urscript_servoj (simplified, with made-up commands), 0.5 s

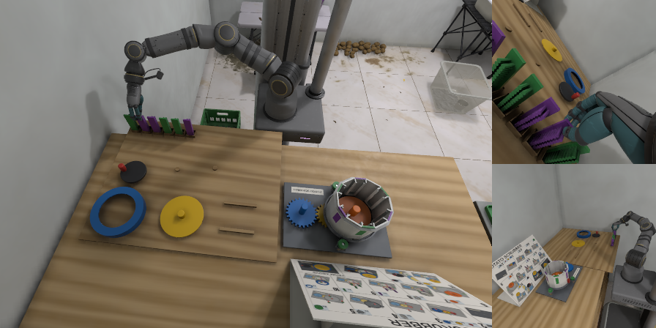R joints -66 -63 -112 58 -15 63 -76, 238 -532 943, 14 -14 -98, 99 1 14, 4, tips 12 31 104, 20 47 106, 6 48 105. Torso joints 480. Base. Camera 830 -87 1621, -53 -4 -85, -8 100 0
servoj([-1.1460, -1.0973, -1.9579, 1.0096, -0.2703, 1.1081, -1.3271])
rq_move(242)
set_thumb([0.012, 0.031, 0.104])
set_index([0.020, 0.047, 0.106])
set_middle([0.006, 0.048, 0.105])
set_torso([0.480])
set_base([0.000, 0.000, 0.0000])

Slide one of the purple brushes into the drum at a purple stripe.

servoj([-1.1461, -1.1008, -1.9587, 1.0101, -0.2705, 1.1063, -1.3283])
rq_move(254)
set_thumb([0.014, 0.047, 0.098])
set_index([0.019, 0.038, 0.102])
set_middle([0.005, 0.038, 0.101])
